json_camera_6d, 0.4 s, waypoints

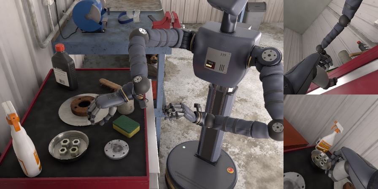R -172 106 973, -46 81 37, -81 -21 -54, 23, tips 15 28 124, 21 65 125, 4 66 125, -12 66 122, -28 68 109. L 117 93 1196, -97 25 6, 23 73 65, 41, tips 15 -19 124, 21 -75 125, 4 -75 125, -12 -75 122, -28 -77 109. Camera 877, 0 -82 -58
{"right": {"position": [-0.172, 0.106, 0.973], "rotation": [0.360, 0.554, -0.751, -0.812, -0.210, -0.544], "gripper": 0.023, "thumb": [0.015, 0.028, 0.124], "index": [0.021, 0.065, 0.125], "middle": [0.004, 0.066, 0.125], "ring": [-0.012, 0.066, 0.122], "little": [-0.028, 0.068, 0.109]}, "left": {"position": [0.117, 0.093, 1.196], "rotation": [-0.121, -0.637, 0.762, 0.232, 0.728, 0.645], "gripper": 0.041, "thumb": [0.015, -0.019, 0.124], "index": [0.021, -0.075, 0.125], "middle": [0.004, -0.075, 0.125], "ring": [-0.012, -0.075, 0.122], "little": [-0.028, -0.077, 0.109]}}

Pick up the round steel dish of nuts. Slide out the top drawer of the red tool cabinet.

{"right": {"position": [-0.200, 0.159, 0.970], "rotation": [0.310, 0.550, -0.775, -0.806, -0.281, -0.521], "gripper": 0.023, "thumb": [0.015, 0.028, 0.124], "index": [0.021, 0.065, 0.126], "middle": [0.004, 0.066, 0.125], "ring": [-0.012, 0.066, 0.122], "little": [-0.028, 0.068, 0.109]}, "left": {"position": [0.106, 0.110, 1.238], "rotation": [-0.018, -0.577, 0.817, 0.064, 0.815, 0.577], "gripper": 0.041, "thumb": [0.015, -0.019, 0.124], "index": [0.021, -0.075, 0.125], "middle": [0.004, -0.075, 0.125], "ring": [-0.012, -0.075, 0.122], "little": [-0.028, -0.077, 0.109]}}
